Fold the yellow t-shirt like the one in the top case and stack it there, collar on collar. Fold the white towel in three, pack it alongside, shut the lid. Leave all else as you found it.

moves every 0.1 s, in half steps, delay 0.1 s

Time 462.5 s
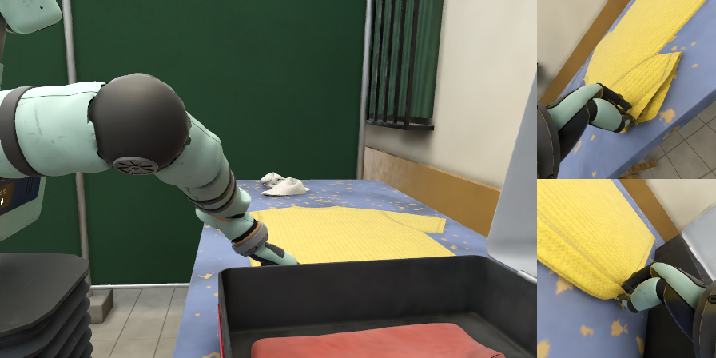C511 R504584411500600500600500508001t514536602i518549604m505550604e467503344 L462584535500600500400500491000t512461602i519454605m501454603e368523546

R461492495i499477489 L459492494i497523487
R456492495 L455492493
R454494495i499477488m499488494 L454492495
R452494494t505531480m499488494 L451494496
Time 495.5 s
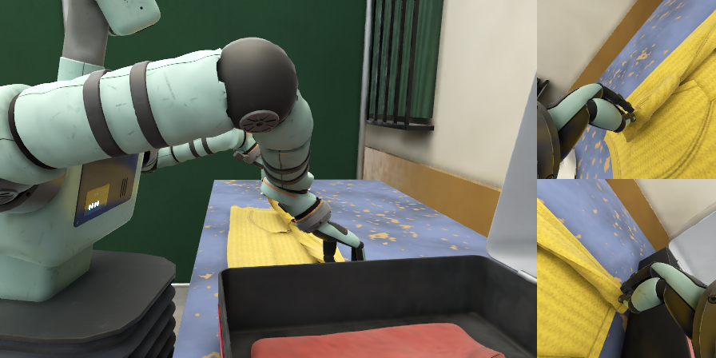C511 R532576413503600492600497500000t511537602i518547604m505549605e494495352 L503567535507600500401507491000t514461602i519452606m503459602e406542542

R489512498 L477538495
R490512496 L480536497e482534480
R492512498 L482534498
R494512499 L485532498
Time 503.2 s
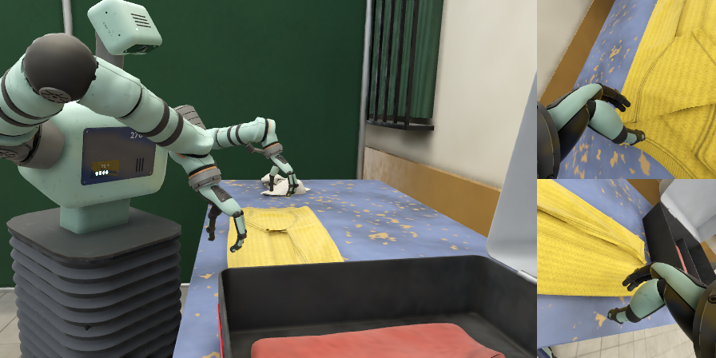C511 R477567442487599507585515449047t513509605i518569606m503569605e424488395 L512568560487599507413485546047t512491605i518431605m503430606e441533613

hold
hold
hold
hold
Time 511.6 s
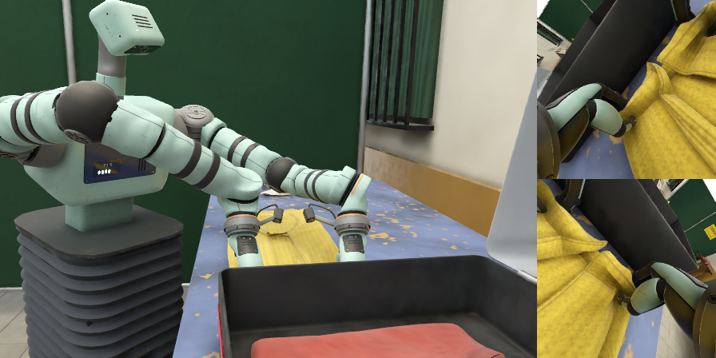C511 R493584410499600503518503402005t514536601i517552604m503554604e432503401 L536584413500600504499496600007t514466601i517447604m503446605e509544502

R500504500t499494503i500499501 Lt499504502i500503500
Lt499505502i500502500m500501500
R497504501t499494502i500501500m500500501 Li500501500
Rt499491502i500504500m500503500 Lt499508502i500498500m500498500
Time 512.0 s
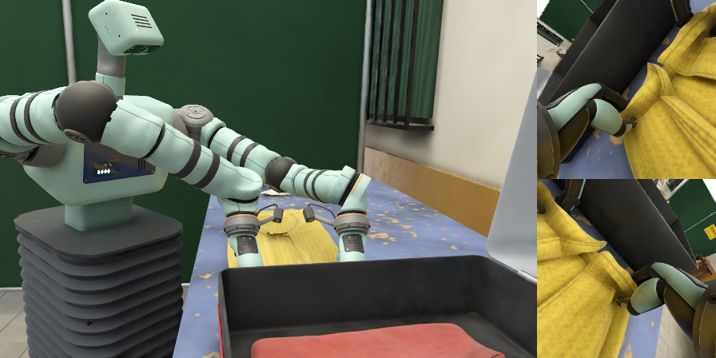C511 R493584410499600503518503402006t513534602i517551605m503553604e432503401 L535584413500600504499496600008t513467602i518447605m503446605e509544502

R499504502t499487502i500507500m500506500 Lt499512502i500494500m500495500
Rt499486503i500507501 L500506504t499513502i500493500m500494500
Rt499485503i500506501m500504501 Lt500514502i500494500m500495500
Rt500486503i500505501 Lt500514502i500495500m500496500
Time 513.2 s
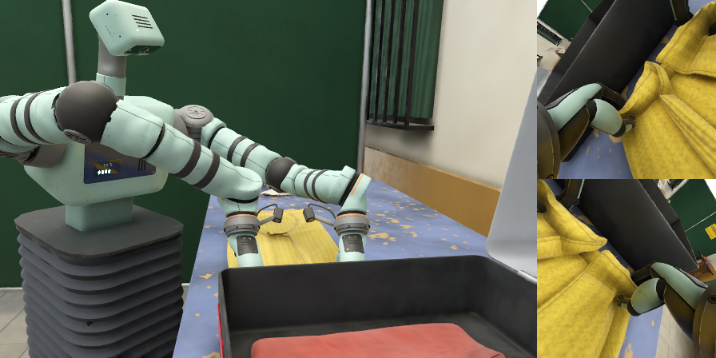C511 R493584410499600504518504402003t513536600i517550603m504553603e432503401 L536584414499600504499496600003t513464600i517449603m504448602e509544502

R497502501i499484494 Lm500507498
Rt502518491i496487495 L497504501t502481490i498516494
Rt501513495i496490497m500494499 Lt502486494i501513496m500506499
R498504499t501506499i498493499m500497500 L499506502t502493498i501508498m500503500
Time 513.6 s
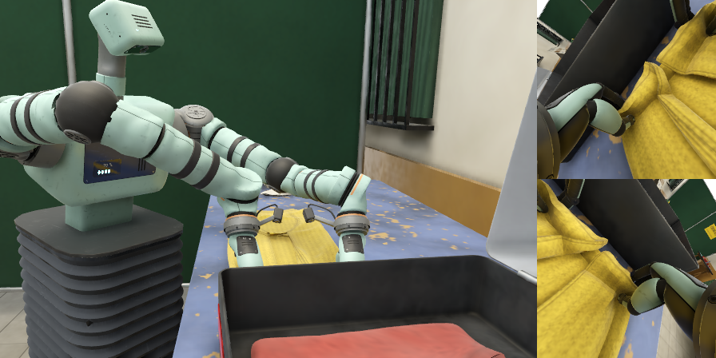C511 R493584410499600503518504402001t513537600i518550604m503552604e432503401 L536584414500600504499496600002t513463600i517448604m504448604e509544502

Rt501503500i499495499 Lt501497500i501506499m500502500
R497506501t501501501i499496499 L499508502t500499501i500504499
Rt501500501i499496499m500497500 Lt501493498i500508498m500504499
Rt501497502i500498500m500498500 L499508502t502485493i499514495m500507497
R498506499t500492503i500502501m500496501 Lt504476487i499521491m500510496
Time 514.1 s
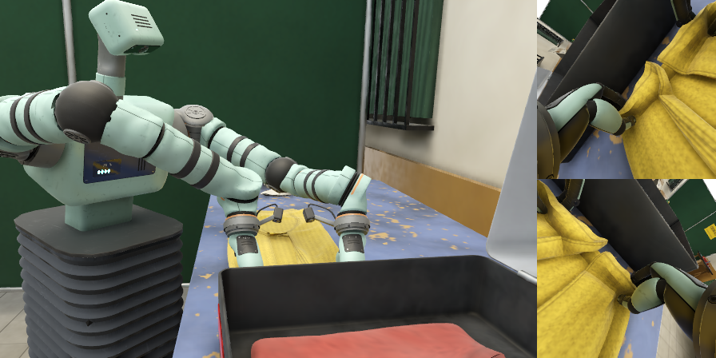C511 R493584410499600503518503402003t512536602i518551605m503552605e432503401 L536584413500600504499496600003t513464601i517448605m504448604e509544502

Rt501506498i499492497m501496498 Lt504474484i499522489m500511495
R497506501t503520490i499482492m501491495 Lt504473484
Rt505527484i499478489m501489494 L497506501i498522489
R498504499t505528483i498477489m500488494 Lm501512495
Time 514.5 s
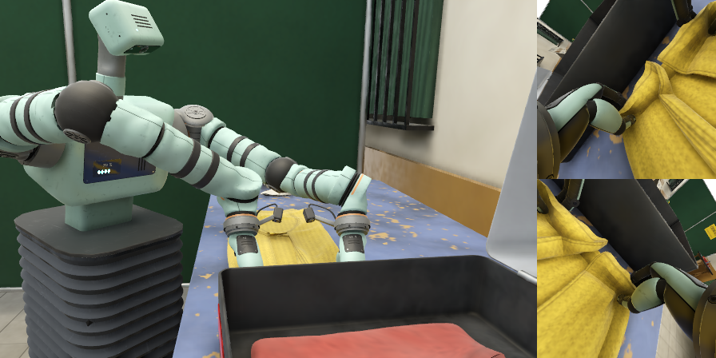C511 R493584410499600503518504402001t513537602i519549604m504551605e432503401 L536584413500600504499496600001t514463601i519449604m503448604e509544502

Rt505528483 Li498523489
Ri498477488 L499506502
Rt505528482m501487494 Lt504473484
hold
Rt505528482 L499508502
Ri497477488
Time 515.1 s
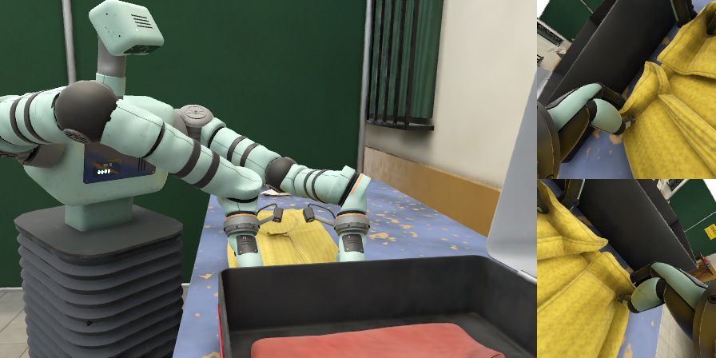C511 R493584410499600503518504402000t513538601i519549605m502550605e432503401 L535584414500600503499497600001t513463601i517448604m505449605e509544502

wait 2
R498492503 L499494506
R498476508 L498480511
R498462515t505529482 L498464515
R496454521i498476488 L495452523497500501500i499524488m499512494
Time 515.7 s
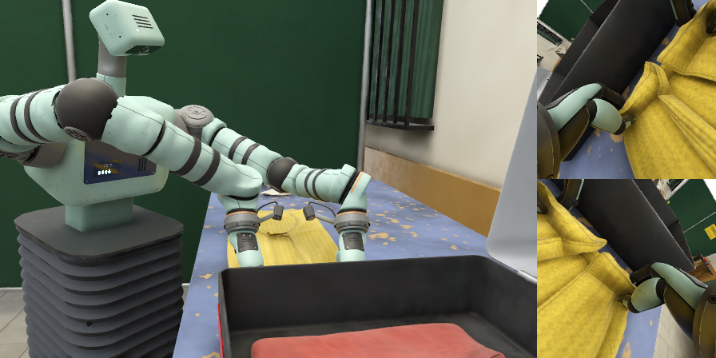C511 R493581411499600504518504402000t512537602i519549605m502550605e431499401 L536582415500600504499496600001t513463601i517448605m505449605e511543505

R495448527498500499500 L495446527
R495448532m502487494 L496446533t504473483
R495448535i499475487 L497448536
R498448538497500501500 L496450537500500500500
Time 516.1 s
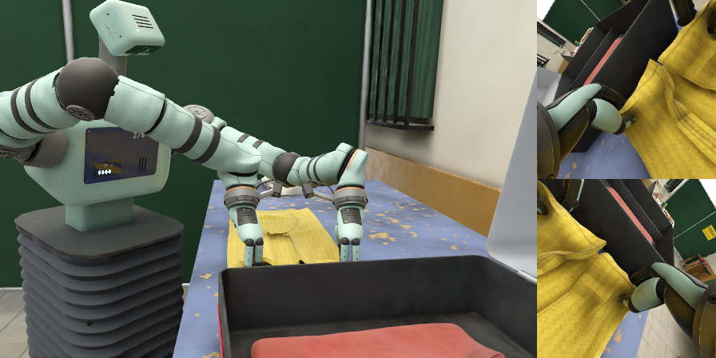C511 R493570417500600503518503402000t512538602i517550605m502550605e431491405 L535570421500600503499497600001t514463601i519448605m502449604e515540512

R496450542 L496448542
R495452544 L495450546499500502500
R495454546 L495452546497502501500
R496458545 L495456544
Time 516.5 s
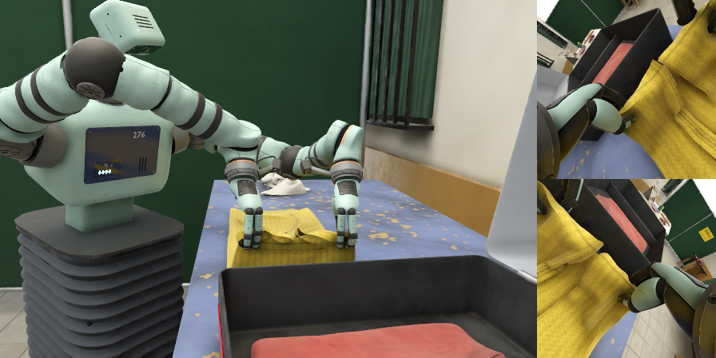C511 R492559427500600501518501402000t512538602i518549605m502550605e432484411 L535560430500600501499499600001t514463601i519449605m502449604e518537522

R495462539498500499500 L497462540
R494468536 L496466537
R495472532 L495472532
R496478526 L496476526
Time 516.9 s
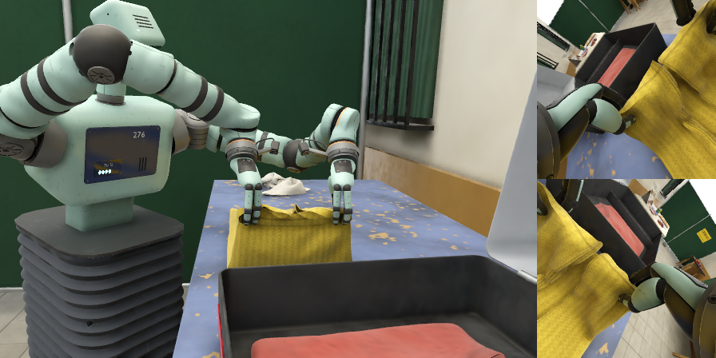C511 R492552435500600501518501402000t512538602i518549605m502550605e433479416 L534552439500600501500499600001t514463601i519449605m502449604e520533529

R496488514 L498484515500500500500
R497494505
hold
hold
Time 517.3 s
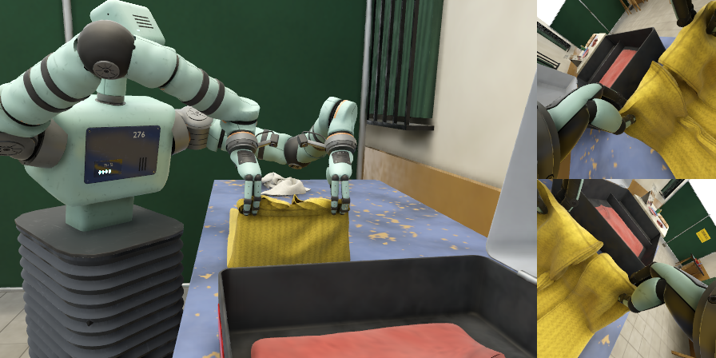C511 R492550438500600501518501402000t512538602i518549605m502550605e433479418 L534550442500600501500499600001t514463601i519449605m502449604e520532531

hold
hold
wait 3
B498502500
B492508500
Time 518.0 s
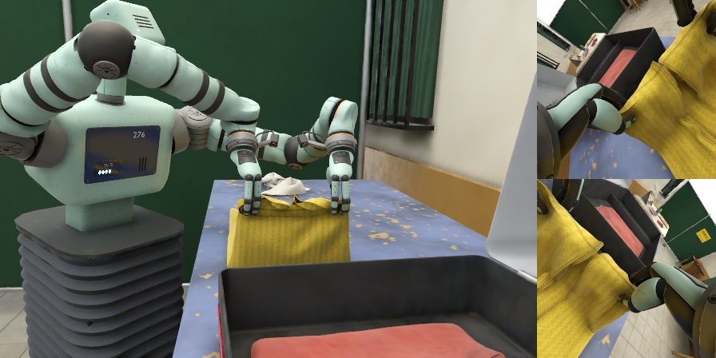C511 R492550438500600501518501402000t512538602i518549605m502550605e433479418 L534550442500600501500499600001t514463601i519449605m502449604e520532531

B485516500
B477523500
B469530500
B463536500
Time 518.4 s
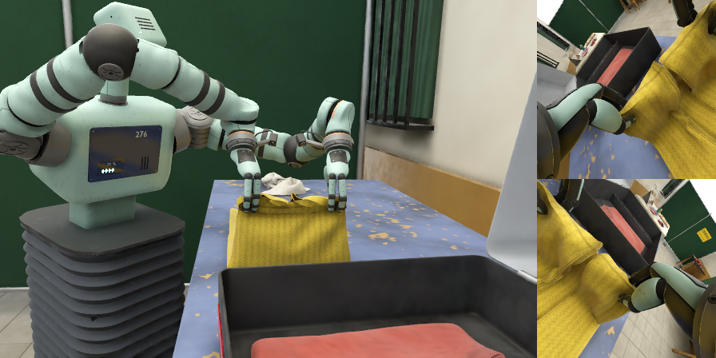C511 R491550449500600501518501402000t512538602i518549605m502550605e432478432 L533550453500600501500499600001t514463601i519449605m502449604e519532546

R498496503 B459541500
B456544500
B455546500
B455545500
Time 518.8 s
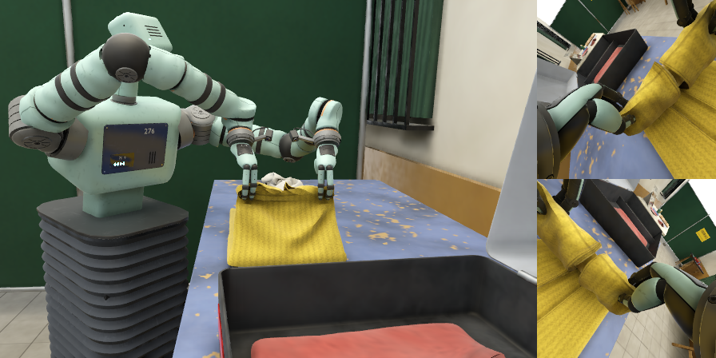C511 R489550476500600501518501402000t512538602i518549605m502550605e430478459 L531550479500600501500499600001t514463601i519449605m502449604e517532572

B456544500
B460541500
B465536500
B470529500
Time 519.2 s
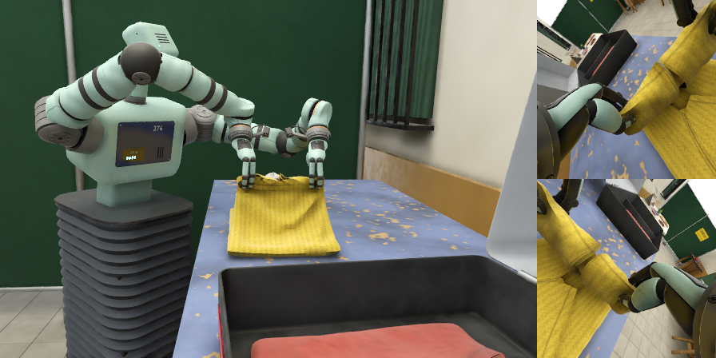C511 R487549503500600500518500402000t512538602i518549605m502550605e428479484 L529550506500600501500499600001t514463601i519449605m502449604e516532597

B477522500
B485515500
L496498495 B493507500
hold
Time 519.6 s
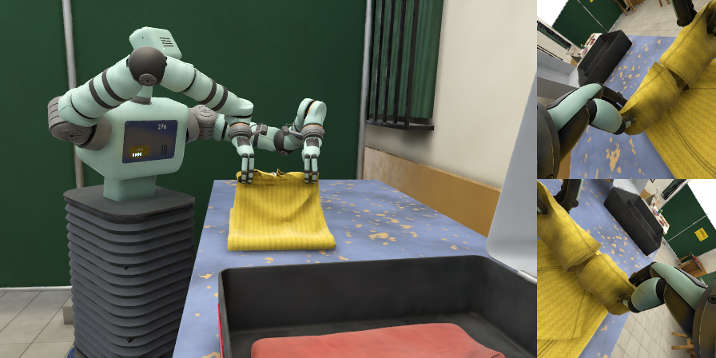C511 R486550515500600500518500402000t512538602i518549605m502550605e427479494 L528550519500600501500499600001t514463601i519449605m502449604e515532607

hold
hold
hold
hold
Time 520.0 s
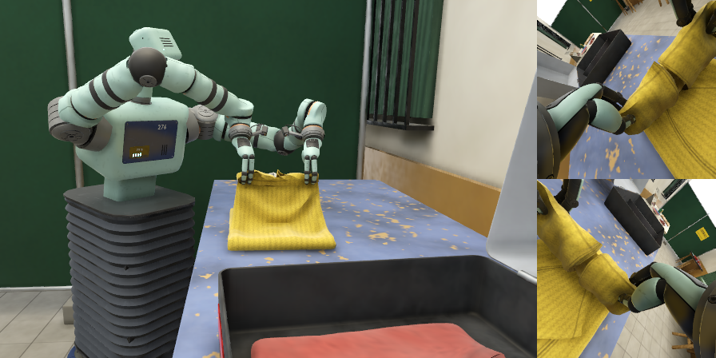C511 R486550514500600501518501402000t512538602i518549605m502550605e427479494 L528550518500600501500499600001t514463601i519449605m502449604e515532607

hold
hold
hold
hold
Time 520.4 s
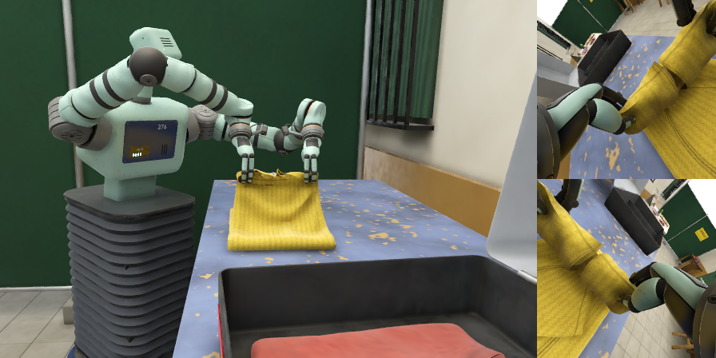C511 R486550515500600501518501402000t512538602i518549605m502550605e427479494 L528550518500600501500499600001t514463601i519449605m502449604e515532607

hold
hold
R497496498 L497496498
R498498496 L498496496 B499501500
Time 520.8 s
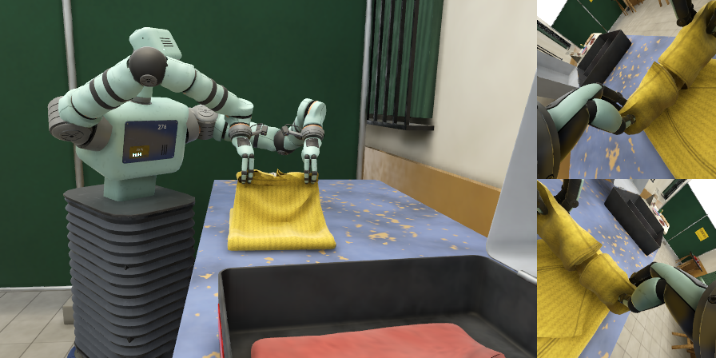C511 R486550515500600501518501402000t512538602i518549605m502550605e427478494 L528550518500600501500499600001t514463601i519449605m502449604e515532607

R498498492 L498496492 B497503500
R496496491 L496496491 B496504500
R497496489 L496496491 B495505500
R498496485 L498496485 B494506500
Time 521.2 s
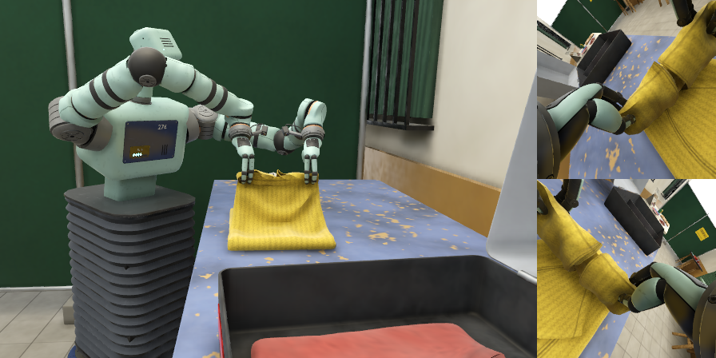C511 R486550514500600501518501402000t512538602i518549605m502550605e426479495 L528550518500600501500499600001t514463601i519449605m502449604e514532607

R498496480 L500496481 B494507500
R499498478 L499496478 B493507500
R500498477 L498498476 B492508500
R497496475 L497496475 B491509500
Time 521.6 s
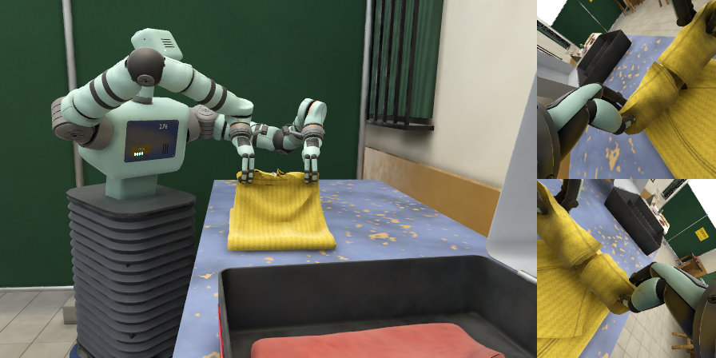C511 R486550514500600501518501402000t512538602i518549605m502550605e425479497 L528550518500600501500499600001t514463601i519449605m502449604e514532607

R498496473 L498494476 B490510500
R499498471 L500496474 B489510500
R499498471 L499496471 B489511499
R498496468 L498496468 B489511499
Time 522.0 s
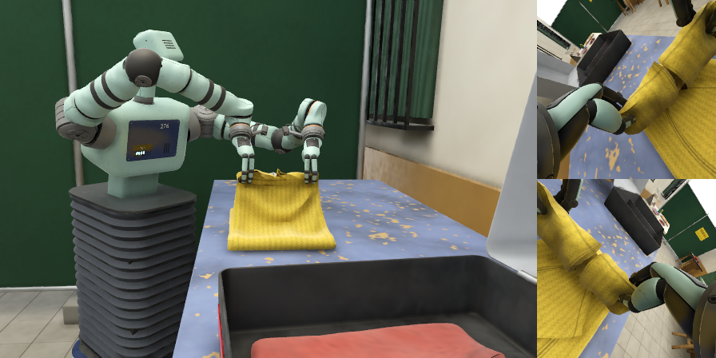C511 R486550514500600501518501402000t512538602i518549605m502550605e422479500 L528550518499600501500499600001t514463601i519449605m502449604e512531607

R501496468 L498498468 B489511500
R501498468 L498496468 B489512500
R498496468 L500496469 B489512500
R500496469 L500496469 B489511500
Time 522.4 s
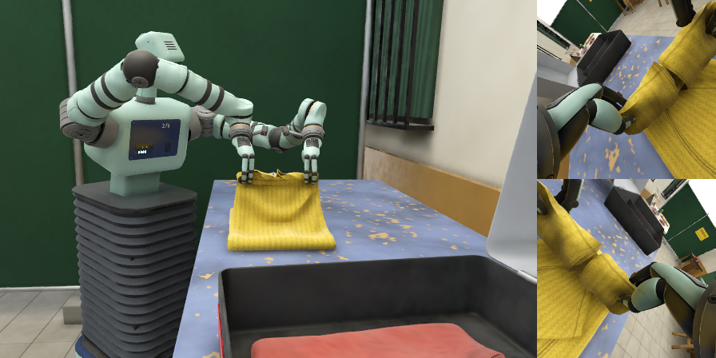C511 R486550514500600501518501402000t512538602i518549605m502550605e420479504 L528550518500600501500499600001t514463601i519449605m502449604e510530607

R498496468 L497496470 B489511500
R498496468 L497494470 B489511500
R499498471 L499496471 B489511500
R498498473 L498496473 B490510500
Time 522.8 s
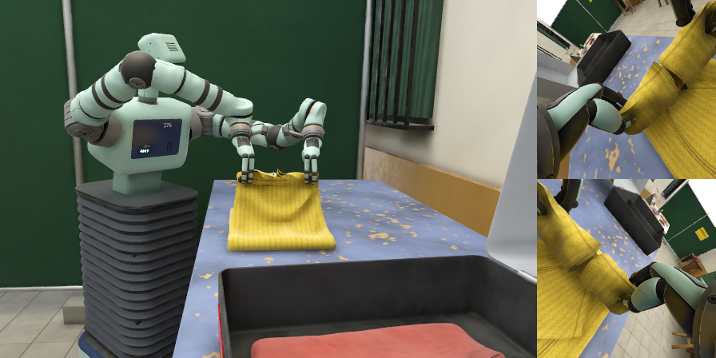C511 R486550514500600501518501402000t512538602i518549605m502550605e417480507 L528550518499600501500499600001t514463601i519449605m502449604e507528606

R498496476 L498496476 B491509499
R500496477 L498496476 B491509499
R499498478 L499498478 B492508500
R497496482 L499496483 B493507500
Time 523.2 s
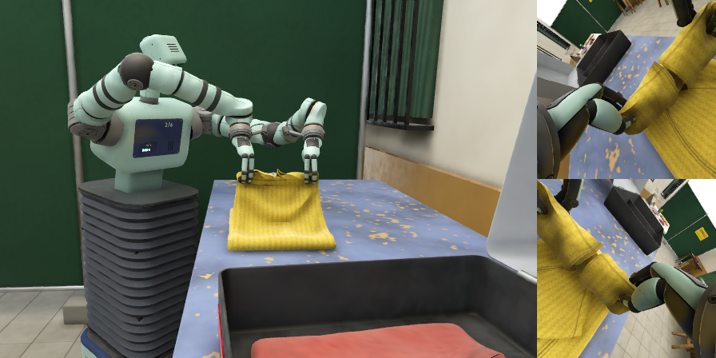C511 R486550514500600501517501402000t512538602i518549605m502550605e416480511 L528550518499600501500499600001t514463601i519449605m502449604e504526606

R497496482 L498496485 B494506500
R498498485 L497496486 B495505500
R499498490 L497496489 B496504500
R498498492 L497496493 B497503500
